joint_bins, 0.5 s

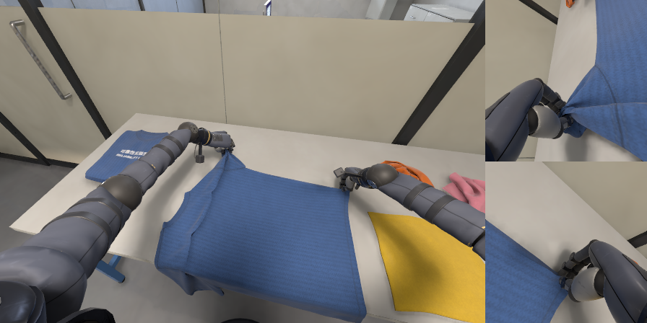R joints 62 43 -80 77 -135 48 -133, 659 -268 851, 0 0 -100, 100 1 0, 0, tips 15 46 121, 21 58 126, 4 56 125, -12 51 122, -28 53 109. L joints 55 25 -45 44 86 -49 -79, 741 221 874, 38 1 -93, -40 90 -15, 0, tips 14 -45 123, 16 -58 126, 3 -55 126, -13 -49 122, -28 -51 110. Torso joints 743. Base. Head 12 45. Camera 132 17 1457, 69 15 -71, 21 -98 0

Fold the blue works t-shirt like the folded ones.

128 128 128 129 128 128 129 0 128 128 128 128 128 128 128 128 128 128 128 128 128 128 128 128 129 128 130 128 128 129 0 128 128 128 128 128 128 128 128 128 128 128 128 128 128 128 128 184 128 128 128 128
